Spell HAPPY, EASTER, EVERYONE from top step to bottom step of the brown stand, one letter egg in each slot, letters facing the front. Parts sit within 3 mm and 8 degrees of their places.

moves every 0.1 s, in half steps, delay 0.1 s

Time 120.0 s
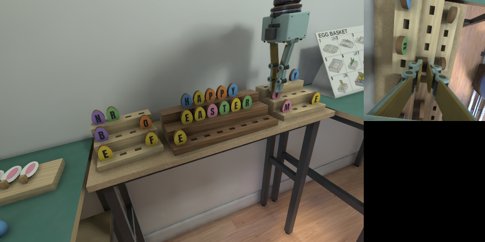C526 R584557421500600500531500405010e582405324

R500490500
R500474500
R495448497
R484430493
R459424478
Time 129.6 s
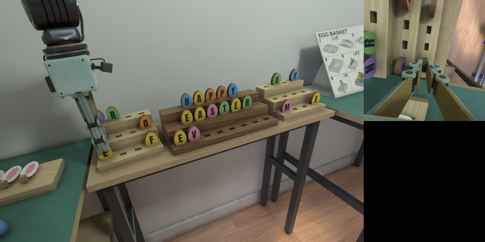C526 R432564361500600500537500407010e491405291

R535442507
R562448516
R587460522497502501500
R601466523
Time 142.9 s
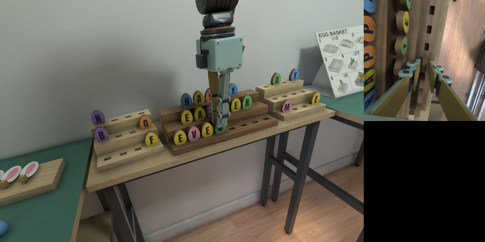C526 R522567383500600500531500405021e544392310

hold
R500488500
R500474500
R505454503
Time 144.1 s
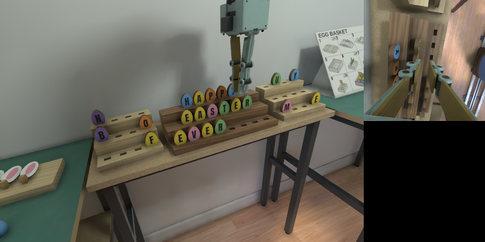C526 R544545398499600499531500405021e558386308

R595476564
R597480565
R597482565
R596484566
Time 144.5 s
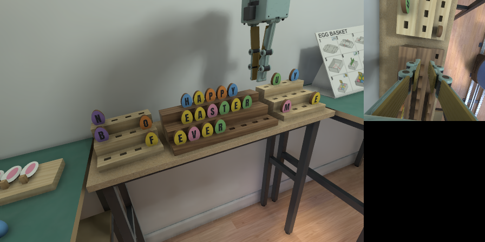C526 R564541412499600499531499405021e570390313

R595486564
R597488565
R598488566
R597492567
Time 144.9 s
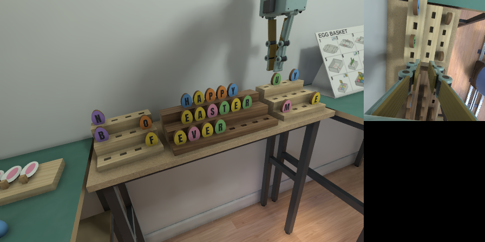C526 R584537425499600499531499405021e581398320

R596498566
R591500561
R585504557
R569510548
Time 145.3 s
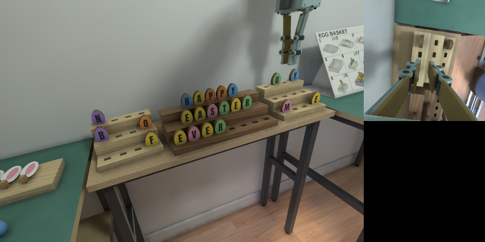C526 R603536438499600499531499405021e592411327

R552514538
R532516524
R516514512
R504510505
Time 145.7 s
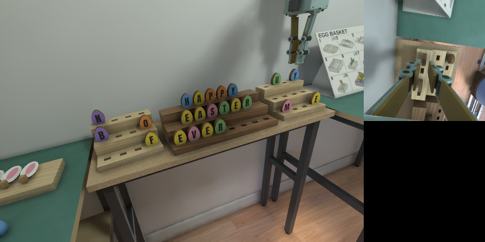C526 R612538444499600499531499405021e599422333

hold
hold
hold
R500508500
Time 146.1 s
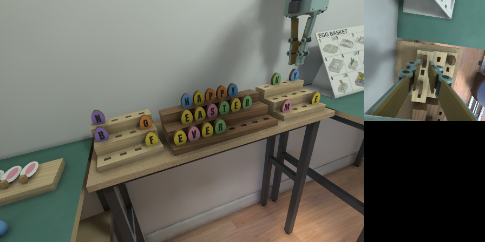C526 R613539445500600500531500405021e599422333

R500520500
R500534500
R500542500
R500536500
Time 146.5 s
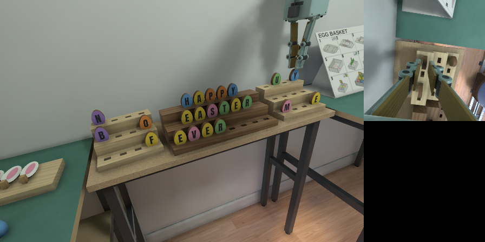C526 R613544445500600500531500405021e599423333

R500522500
R500508500
hold
hold
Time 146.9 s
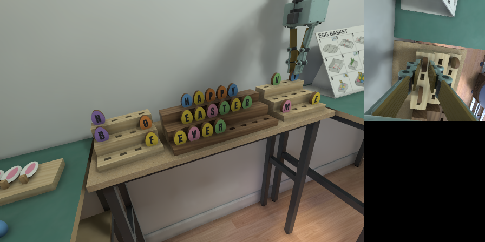C526 R613548445500600500531500405021e599425334

R500500500500500500479
hold
hold
hold
hold
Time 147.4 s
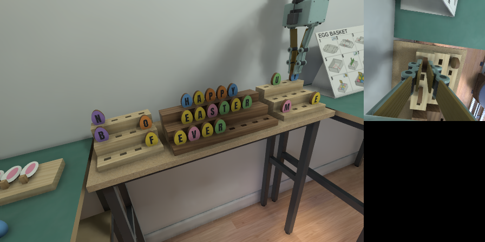C526 R613548445500600500531500405011e599426334

hold
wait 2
R500490500
R498476499
R493452496
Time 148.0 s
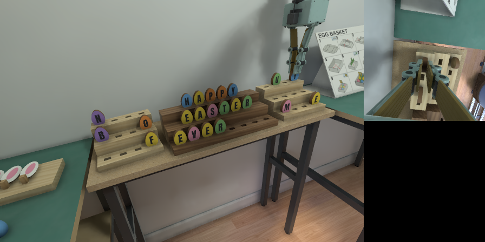C526 R613548445500600500531500405010e599425334

R487436490
R468432476
R445442460
R423458445498500499500
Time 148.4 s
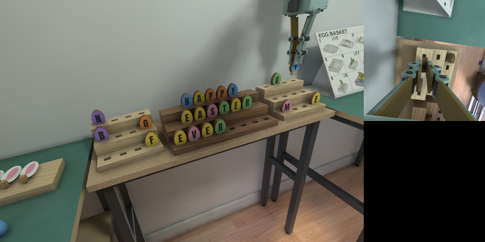C526 R611538444500600501531501405010e597417330

R414472437
R409488434
R407496433
R407504433
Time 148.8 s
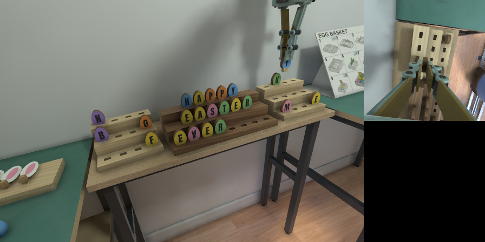C526 R593531431501600502531501405010e587400321

R409510434
R409518434
R408520436
R408526436
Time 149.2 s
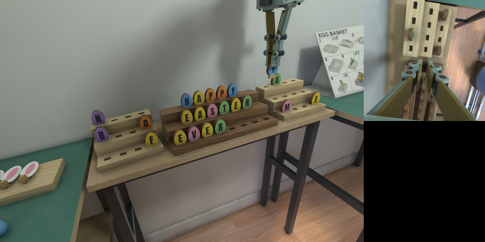C526 R574533417501600501531501405010e577390313

R411530435
R412536436
R414538437
R415546440
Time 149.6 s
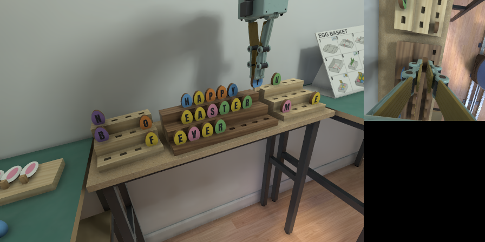C526 R556539404501600501531501405010e566384308

R418552442
R429558448
R441560455
R457560470
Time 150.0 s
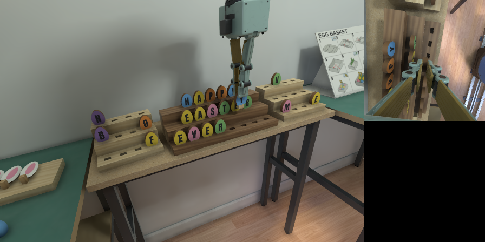C526 R539549392501600501531500405010e556384306

R472552481
R487536490
R495524497
R500510500
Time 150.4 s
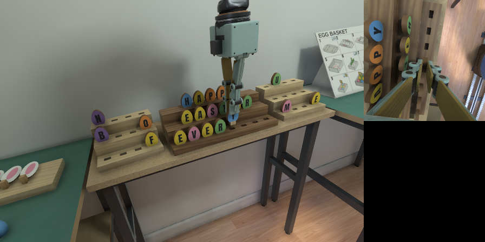C526 R533559387501600500531500405010e551389309

hold
hold
hold
R500502500
